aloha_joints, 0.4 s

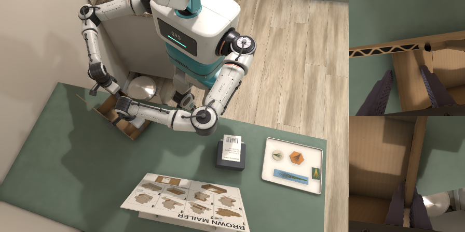R joints 79 48 -91 105 80 -84 54, 442 -217 16, 0 -1 -100, 7 -100 1, 9. L joints 88 16 -92 83 91 -78 71, 491 0 71, 1 -16 -99, 7 -98 16, 56. Torso joints 391. Base. Camera 566 469 1023, -22 -34 -91, -67 74 -11
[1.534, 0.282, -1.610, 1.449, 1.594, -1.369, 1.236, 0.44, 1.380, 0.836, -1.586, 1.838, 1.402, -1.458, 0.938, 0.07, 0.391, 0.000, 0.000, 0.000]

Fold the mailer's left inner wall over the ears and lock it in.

[1.535, 0.244, -1.628, 1.415, 1.585, -1.394, 1.242, 0.44, 1.378, 0.834, -1.589, 1.837, 1.399, -1.457, 0.934, 0.05, 0.391, 0.000, 0.000, 0.000]
